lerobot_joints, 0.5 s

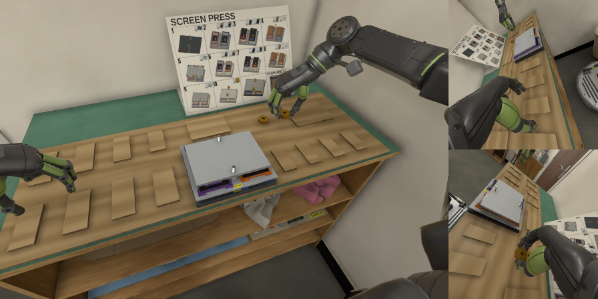R joints 101 59 -103 67 132 -76 -73, 524 -355 88, 0 0 -100, 24 97 0, 24, tips 15 28 124, 24 67 125, 7 67 125, -10 42 57, -22 41 52. L joints 93 69 -85 112 111 -65 -29, 419 221 106, 0 0 -100, -35 93 0, 70, tips 15 -5 125, 24 -89 125, 6 -90 125, -10 -40 66, -22 -39 59. Torso joints 295. Base. Head -19 46. Camera 98 -27 465, 66 -22 -72, -32 -95 0
{"right_j1.pos": 101.5, "right_j2.pos": 58.9, "right_j3.pos": -102.8, "right_j4.pos": 67.5, "right_j5.pos": 131.7, "right_j6.pos": -76.4, "right_j7.pos": -72.5, "right_grip.pos": 25, "right_thumb_x.pos": 15.4, "right_thumb_y.pos": 27.8, "right_thumb_z.pos": 124.2, "right_index_x.pos": 24.3, "right_index_y.pos": 66.8, "right_index_z.pos": 125.4, "right_middle_x.pos": 6.5, "right_middle_y.pos": 67.0, "right_middle_z.pos": 125.1, "right_ring_x.pos": -10.3, "right_ring_y.pos": 42.1, "right_ring_z.pos": 56.7, "right_little_x.pos": -21.6, "right_little_y.pos": 41.1, "right_little_z.pos": 51.5, "left_j1.pos": 93.5, "left_j2.pos": 69.2, "left_j3.pos": -84.6, "left_j4.pos": 112.2, "left_j5.pos": 111.4, "left_j6.pos": -64.6, "left_j7.pos": -28.6, "left_grip.pos": 73, "left_thumb_x.pos": 15.2, "left_thumb_y.pos": -4.6, "left_thumb_z.pos": 124.6, "left_index_x.pos": 23.9, "left_index_y.pos": -89.0, "left_index_z.pos": 125.4, "left_middle_x.pos": 6.5, "left_middle_y.pos": -89.6, "left_middle_z.pos": 125.0, "left_ring_x.pos": -9.8, "left_ring_y.pos": -40.0, "left_ring_z.pos": 65.8, "left_little_x.pos": -21.5, "left_little_y.pos": -39.3, "left_little_z.pos": 59.3, "t1.pos": 294.7, "forward.pos": 0.0, "left.pos": 0.0, "turn_left.pos": 0.0, "pan.pos": -18.9, "tilt.pos": 45.9}

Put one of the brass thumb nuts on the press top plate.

{"right_j1.pos": 102.6, "right_j2.pos": 50.0, "right_j3.pos": -100.8, "right_j4.pos": 72.9, "right_j5.pos": 133.5, "right_j6.pos": -79.8, "right_j7.pos": -74.2, "right_grip.pos": 9, "right_thumb_x.pos": 16.9, "right_thumb_y.pos": 45.4, "right_thumb_z.pos": 119.3, "right_index_x.pos": 22.8, "right_index_y.pos": 57.7, "right_index_z.pos": 123.0, "right_middle_x.pos": 6.2, "right_middle_y.pos": 57.7, "right_middle_z.pos": 121.9, "right_ring_x.pos": -10.5, "right_ring_y.pos": 42.3, "right_ring_z.pos": 56.5, "right_little_x.pos": -21.2, "right_little_y.pos": 41.1, "right_little_z.pos": 51.4, "left_j1.pos": 93.4, "left_j2.pos": 69.2, "left_j3.pos": -84.6, "left_j4.pos": 112.2, "left_j5.pos": 111.4, "left_j6.pos": -64.5, "left_j7.pos": -28.7, "left_grip.pos": 73, "left_thumb_x.pos": 15.4, "left_thumb_y.pos": -4.9, "left_thumb_z.pos": 124.3, "left_index_x.pos": 23.9, "left_index_y.pos": -89.3, "left_index_z.pos": 125.4, "left_middle_x.pos": 6.5, "left_middle_y.pos": -89.9, "left_middle_z.pos": 124.9, "left_ring_x.pos": -9.8, "left_ring_y.pos": -40.1, "left_ring_z.pos": 65.4, "left_little_x.pos": -21.4, "left_little_y.pos": -39.2, "left_little_z.pos": 59.3, "t1.pos": 295.1, "forward.pos": 0.0, "left.pos": -0.1, "turn_left.pos": 0.0, "pan.pos": -18.9, "tilt.pos": 45.9}
